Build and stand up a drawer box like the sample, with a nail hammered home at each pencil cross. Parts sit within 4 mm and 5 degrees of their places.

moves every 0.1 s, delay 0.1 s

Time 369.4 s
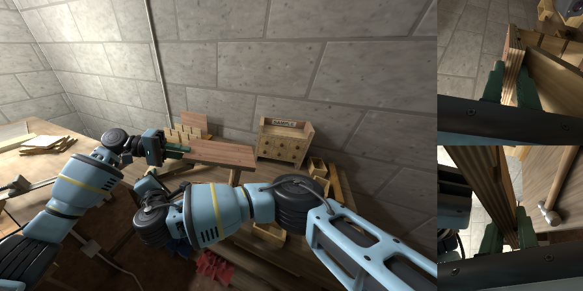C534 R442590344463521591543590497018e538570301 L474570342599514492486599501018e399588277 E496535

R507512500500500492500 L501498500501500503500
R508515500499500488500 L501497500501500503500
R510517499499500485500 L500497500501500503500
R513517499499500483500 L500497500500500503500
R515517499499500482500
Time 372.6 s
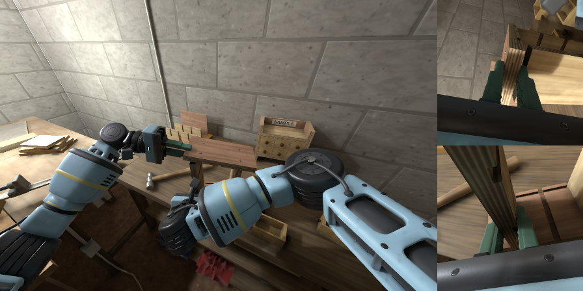C534 R477610342507546589600499493018e544556305 L475568342598519492481598501018e398586279 E496535

R500502500
R500502500500500501500
R501502500
R500503500
R500503500
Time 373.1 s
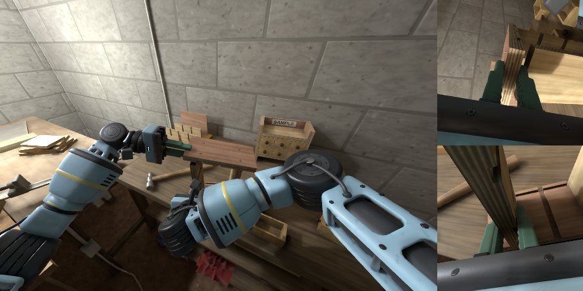C534 R477611342506546589600500493018e544557305 L475568342598519492481598501018e398586279 E496535

R500502500
hold
hold
R500500499500499501500 L499499500
hold
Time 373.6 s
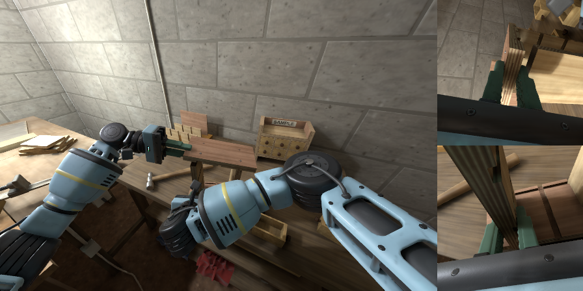C534 R478612342506546589600501493018e545557305 L475568342598519492481598501018e398586279 E496535

R501500500500500502500 L499499500500500501500
R501500500501500503500
R502500500501500504500
R502500500500500504500
R502500500500500504500
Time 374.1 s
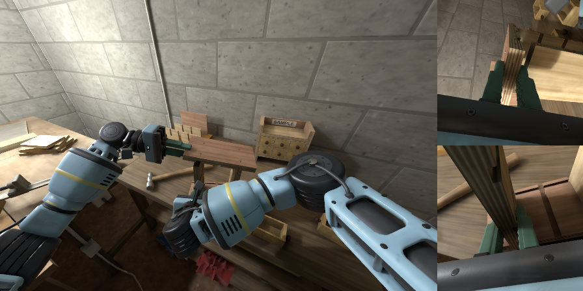C534 R478612342503546589600506494018e547558306 L475568342598519492481598501018e398586279 E496535

hold
hold
R500500500500500500500
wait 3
L499501500500500500500
L499502500500500499500
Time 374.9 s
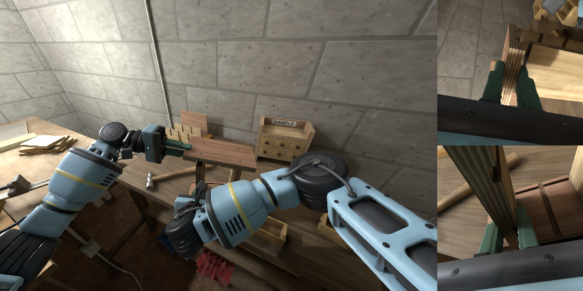C534 R478612342502546589599509494018e548558306 L475568342598519492481598501018e398586279 E496535

L499502500
L499501500500500499500
L499502500
L499502500500500499500
L500500500500500500500
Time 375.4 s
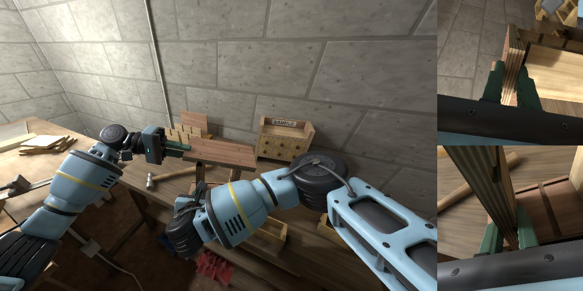C534 R478612343502546589599509494018e548558306 L474569342598517492483599501018e399587278 E496535

hold
hold
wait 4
L500499500
hold
hold
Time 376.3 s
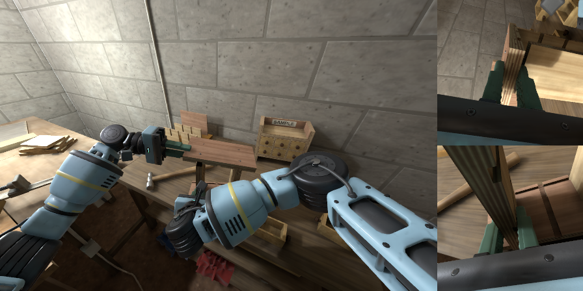C534 R478612342502546589599509494018e548558306 L475569342598517492483599501018e399587278 E496535

L500500500500500499526
hold
hold
hold
hold
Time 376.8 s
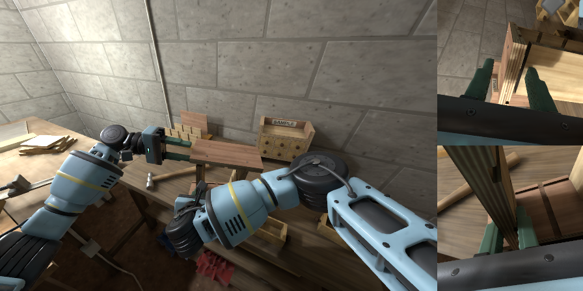C534 R478612342502546589599509494018e548558306 L475569342598516492484599501044e399587278 E496535

hold
hold
hold
L502502499500499499500
L504503499500499498500
L504503499500499498500
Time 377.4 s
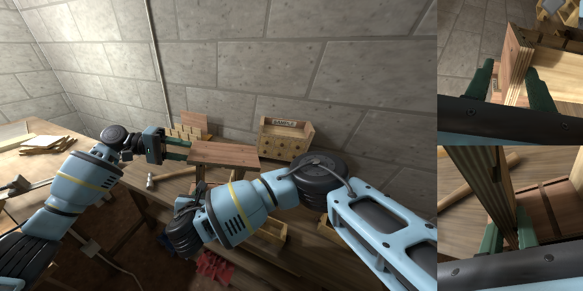C534 R478612342502546589599509494018e548558306 L475569342599515493485599501044e399588277 E496535

L504503499500500498500
L504504499500500497500
L504504499
L504503499500499498500
L504502499500499498500
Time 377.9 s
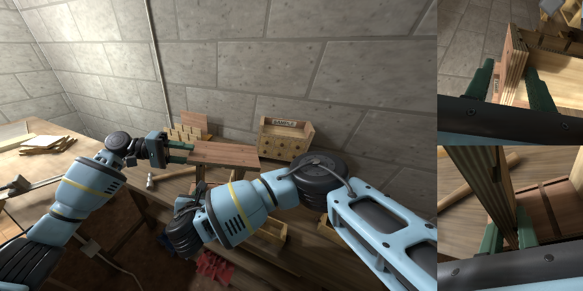C534 R478612342502546589599509494018e548558306 L477571341599511494489599501044e400591276 E496535

L503502499500500498500
L501501499
hold
hold
L500500500500500500460
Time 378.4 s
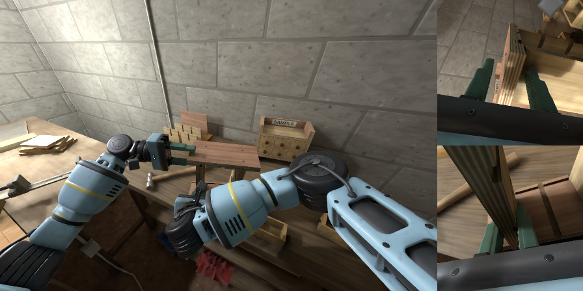C534 R478612342502546589599509494018e548558306 L478572341599509494491600501044e401592276 E496535

L500500500500500500460
L500500500500500500460
hold
hold
hold
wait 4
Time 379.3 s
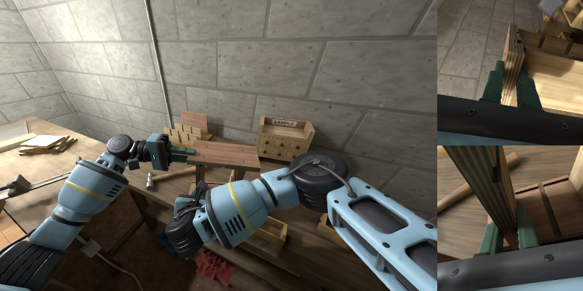C534 R478612342502546589599509494018e548558306 L478572341599509494491600501018e401592276 E496535

L500498500500500502500
R499500500500500499500 L501496500500500503500
R499500500500500498500 L501495500501500504500
R499500500500500498500 L500495500501500504500
L500494500500499504500
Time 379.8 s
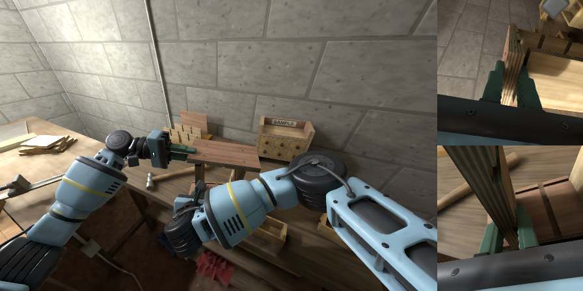C534 R478612342503546589600506494018e547558306 L478570341599515494485599501018e400589277 E496535

L499494500500499504500
L496496501501500503500
L492497501
L490499501
L490499501
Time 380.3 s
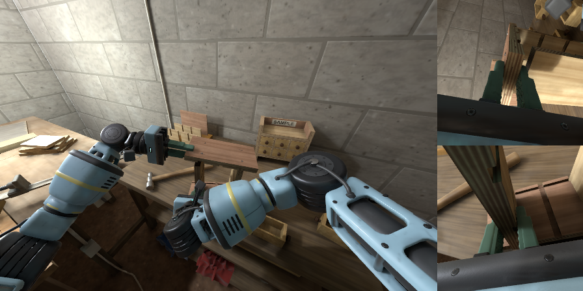C534 R478612342503546589600506494018e547558306 L476568341598519494481598501018e398587278 E496535

hold
hold
L499499500
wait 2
R500500499 L498500500
L498501500500499499500
L498502500500499498500
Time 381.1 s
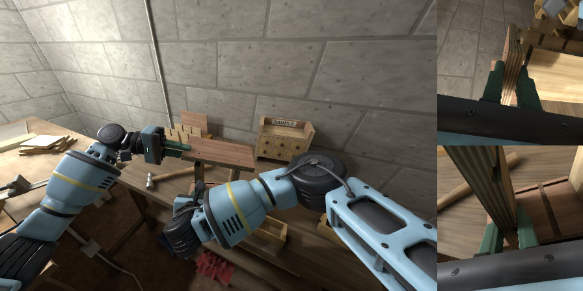C534 R478612342503546589600507494018e547558306 L474568341598518494482598501018e397587277 E496535

hold
L499501500500500499500
L499502500500500498500
hold
hold
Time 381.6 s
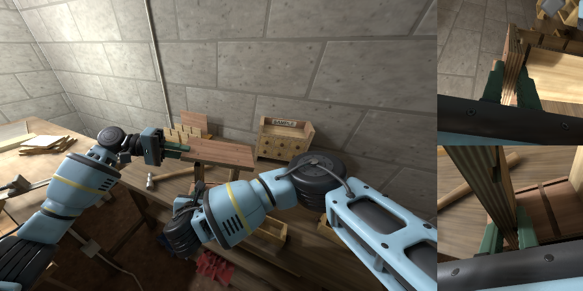C534 R478612342503546589600506494018e547558306 L474569341599515494485599501018e398589276 E496535

hold
R500500499500500500526
hold
L500501500
hold
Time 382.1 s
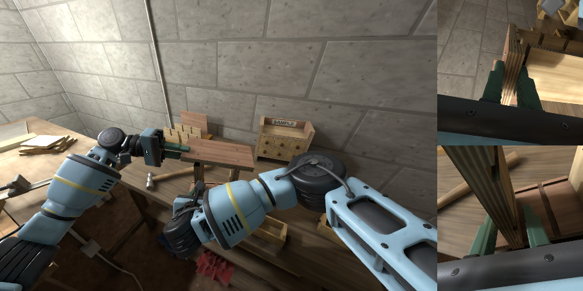C534 R478612342503546589600506494044e547558306 L474569341599515494485599501018e398589277 E496535

hold
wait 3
Re503508499
Re509524497
R500500500e512536495
Re512539492
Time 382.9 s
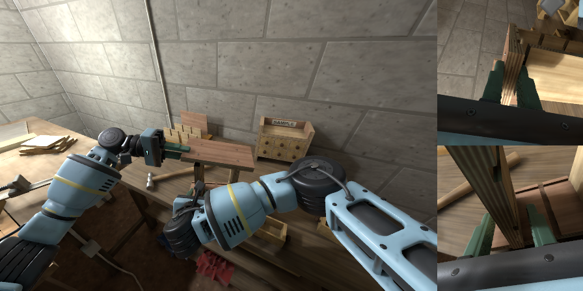C534 R478612342503546589600506493044e550567305 L474569341599515494485599501018e398589277 E496534

Re509538490
Re507538487
R499500500e505538485
R499499500e503536483
Re501536481
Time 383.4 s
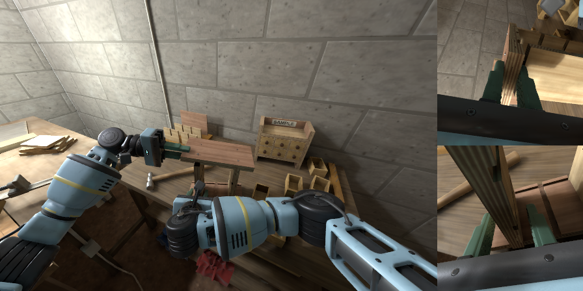C534 R478612342503547588600506493044e553587297 L474569341599515494485599501018e398589277 E496535

Re499534479
Re496533477
Re494532475
R499500499e492530473
R499499500501500500500e490528471
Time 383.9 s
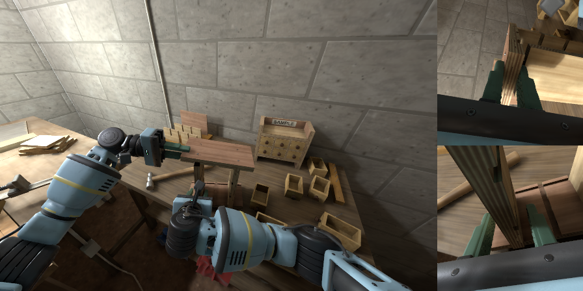C534 R478612342503547588600506493044e551604285 L474569341599515494485599501018e398589276 E496535

Re487526469
Re486524468
Re483522467
R499500499e481519466
R499498497e483515470
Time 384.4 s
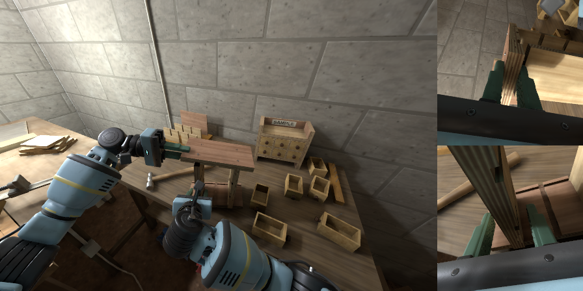C534 R478612342503547588600506493044e542617267 L474569341599515494485599501018e398589277 E496535

R500496493e490508482
R500495490e497504491
R499493489
R499494488
R500494488
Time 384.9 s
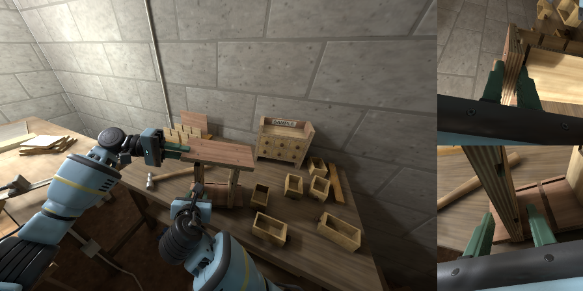C534 R478610338503546589600506494044e539619261 L474569341599515494485599501018e398589277 E496535

R500494488
R502493489501500500500
R505492490503500500500
R509491493505500499500
R512491495505500499500
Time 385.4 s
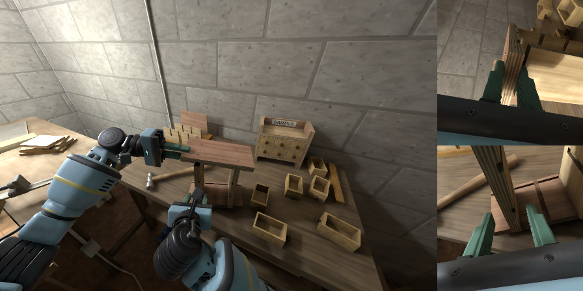C534 R480606332503543590600506494044e542621260 L474569341599515494485599501018e398589277 E496535

R514491496506501500500
R515491497507501500500
R514491498507500500500
R514491498506500499500
R515491498507501499500
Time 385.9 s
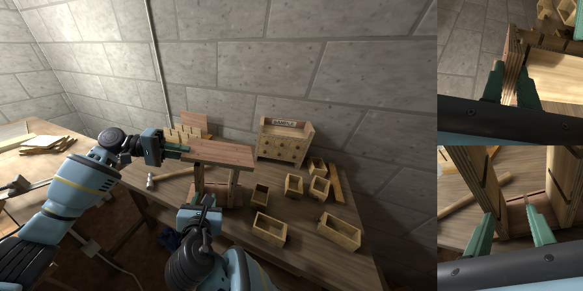C534 R487601330504533594600506494044e550623259 L474569341599515494485599501018e398589277 E496535

R515491498507501500500
R515491498507500500500
R514491497506500500500
R514491497506501499500
R514491498507501499500
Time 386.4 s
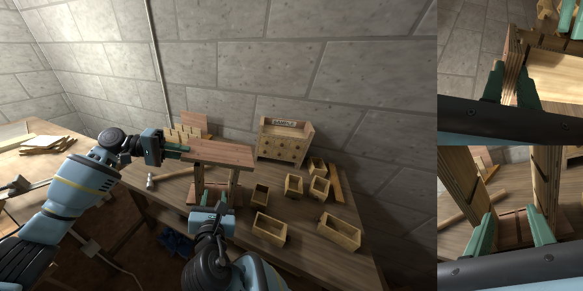C534 R495596329505521598600507494044e558624259 L474569341599515494485599501018e398589277 E496535

R515491498507500500500
R515492497506500500500
R515491497507501500500
R515491498507501499500
R515490498507500499500
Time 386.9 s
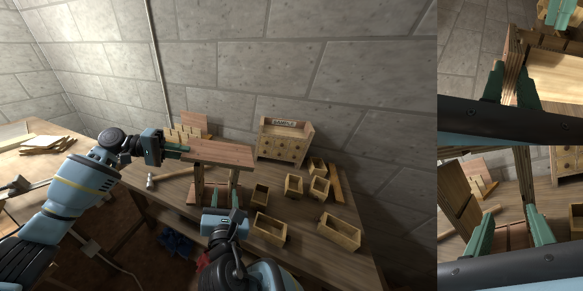C534 R503591327506508600600507494044e567624258 L474569341599515494485599501018e398589277 E496535

R514491501506500500500
R510495508504500500500
R505498512
R501499508
hold
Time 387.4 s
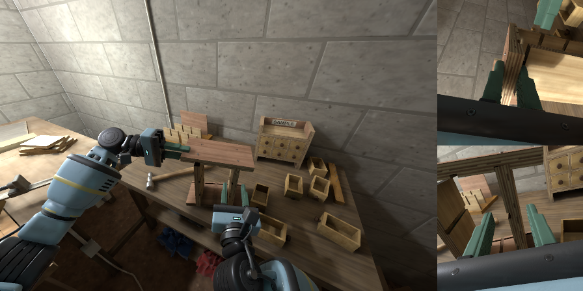C534 R508588330506501600600507494044e572622259 L474569341599515494485599501018e398589276 E496535

hold
hold
Re495505491
Re488511479
R499500499501500500500e483513473
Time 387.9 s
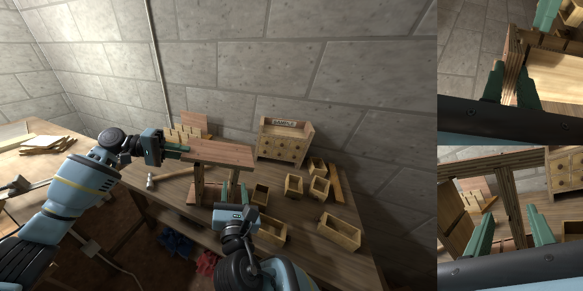C534 R509588330506501600600506494044e570625255 L474569341599515494485599501018e398589276 E496535

Re482512471
R500500500e480510471
Re484506477
hold
hold
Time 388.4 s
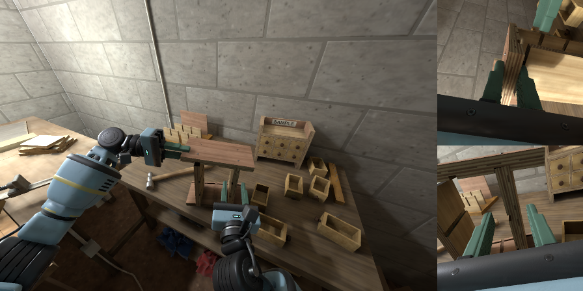C534 R508588330506500600600506494044e562629243 L474569341599515494485599501018e398589277 E496535

hold
R502501507
R503502515499501500500
R503502519
R502501519
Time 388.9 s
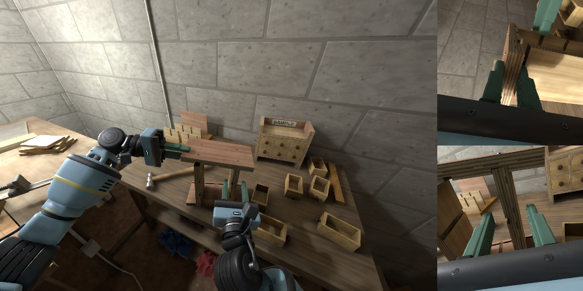C534 R509588334507501600600506493044e562628246 L474569341599515494485599501018e398589277 E496535

R502500516
R501500512
R500500506
hold
hold
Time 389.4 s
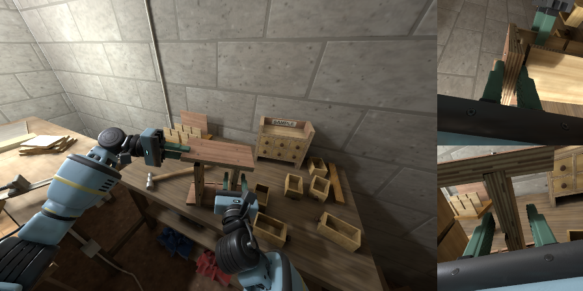C534 R510588341507501600600506493044e562627249 L474569341599515494485599501018e398589277 E496535

R500500500500500500460
R500500500500500500460
R500500500500500500463
hold
hold
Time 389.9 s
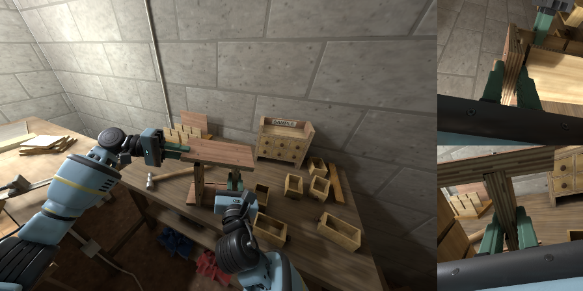C534 R510588340507501600600507493018e562627249 L474569341599515494485599501018e398589277 E496535

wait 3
L500501500
L500502500501500499500
L499503500501500498500
L499503501500500498500
L500504501500500498500
L500504501500500498500
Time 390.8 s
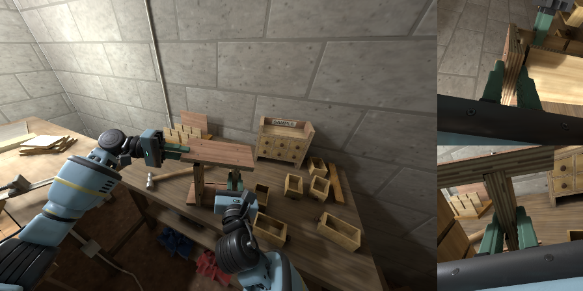C534 R510588341507501600600506493018e562627249 L474570342599513494487599501018e398590276 E496535

hold
hold
hold
L500502501500500500500
L500501501500499501500
L500500501500499502500
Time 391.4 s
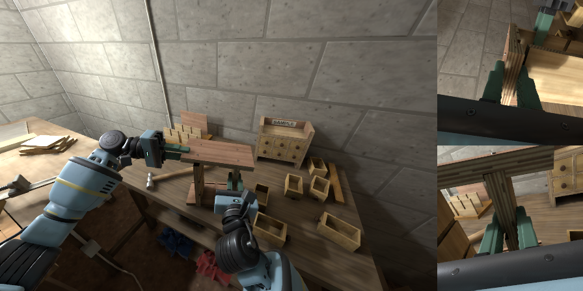C534 R510588341507501600600507493018e562627249 L474570342599513494488599501018e398590276 E496535

L500499501500500503500
L500499501
L500500500
hold
hold
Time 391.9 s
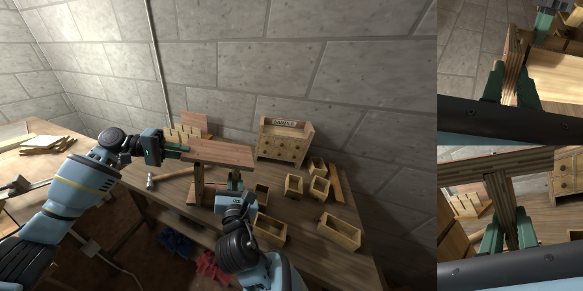C534 R510588340507501600600507493018e562627249 L474569341599515494485599501018e398589277 E496535

R501500501500500501500 L502500500
R502500500500500502500 L503501500
R503500500500500503500 L505501500
R503500500500500503500 L505501500
R503500500500500503500 L505501500
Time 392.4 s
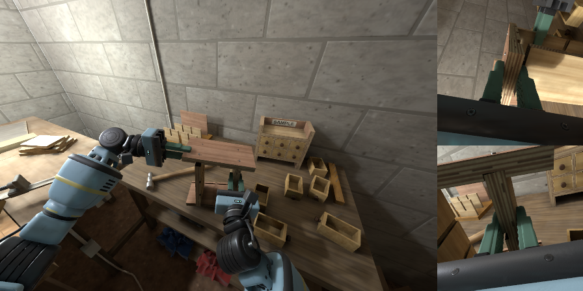C534 R511588340507501600599511493018e563628248 L476569341599515494485599501018e399589277 E496535

R503500500500500502500 L505501500
R503500500500500502500 L504501500
R502500500500499502500 L504501500
R501500500
hold
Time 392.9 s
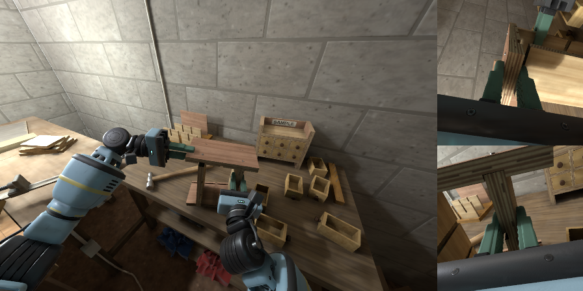C534 R513588340506501600599514493018e564628248 L478570341599515494485599501018e400589277 E496535

R499500500500500500500
hold
hold
R501500500 L502501500
R502500500500500502500 L503501500
R502500500500500502500 L504501500
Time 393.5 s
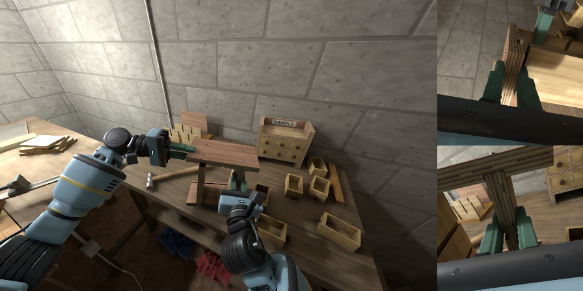C534 R513588340507501600599516493018e564628247 L478570341599515494485599501018e400589277 E496535

R502500500500500502500 L504501500
R502500500500500502500 L504501500
R502501500500500502500 L504501500
hold
R500500500
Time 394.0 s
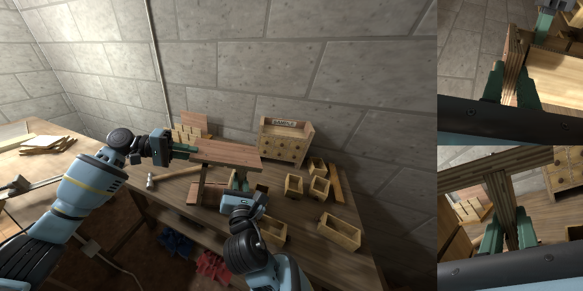C534 R514589340507501600598519493018e564628246 L480570341599516494484599501018e401589278 E496535

hold
hold
L500501500500500500526
hold
hold
L500499500
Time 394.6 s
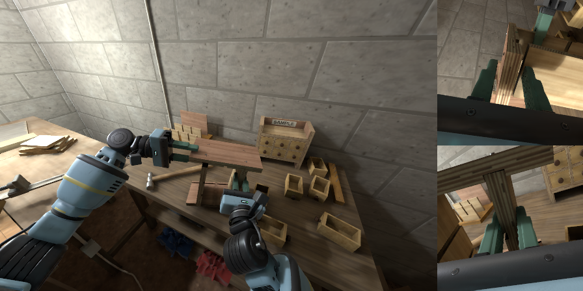C534 R514588340507501600598519493018e564628246 L480570341599516494484599501044e401590278 E496535

hold
hold
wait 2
L490498500
L478497501
L466496503501501501500
